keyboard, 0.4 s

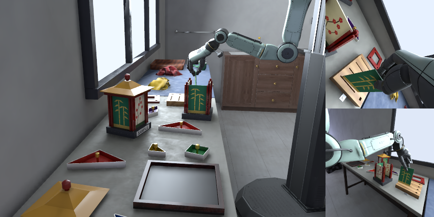R 193 320 1700, 0 90 44, -100 -1 1, 0, tips 19 47 149, 31 65 150, 8 65 150, -13 48 75. Base. Camera 515, 0 30 95, 100 0 0

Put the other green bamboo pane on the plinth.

> d2 r57 s21 k1 q16 j1 ring 0 1 -2
